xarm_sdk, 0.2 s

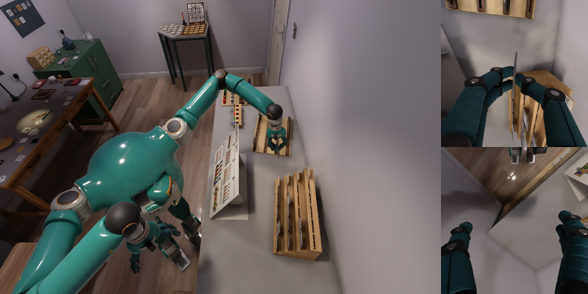R 352 -119 367, 0 0 -100, 0 100 0, 126, tips 0 -75 146, 12 74 147, -12 74 147. L 345 585 192, 16 9 -98, 85 49 18, 0, tips 0 7 145, 12 -7 146, -12 -7 146. Base. Camera 664 -84 1041, -49 43 -76, 73 68 -8
right.set_servo_cartesian([351.8, -119.3, 366.6, 180.0, 0.2, 179.9])
right.set_gripper_position(850)
right.move_thumb(0.0, -74.9, 145.6)
right.move_index(11.5, 73.6, 146.7)
right.move_middle(-11.5, 73.6, 146.7)
left.set_servo_cartesian([344.6, 584.8, 192.4, 169.7, 0.2, 120.1])
left.set_gripper_position(0)
left.move_thumb(0.0, 6.9, 144.7)
left.move_index(11.5, -6.7, 146.3)
left.move_middle(-11.5, -6.8, 145.9)
base.move(0.0, 0.0, 0.0)

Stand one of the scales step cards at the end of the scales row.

right.set_servo_cartesian([352.0, -119.3, 366.2, 179.9, 0.1, 179.9])
left.set_servo_cartesian([385.1, 550.2, 206.0, 168.6, 0.4, 120.1])
left.move_thumb(0.0, -20.3, 127.2)
left.move_index(11.5, 15.8, 133.9)
left.move_middle(-11.5, 14.1, 134.6)
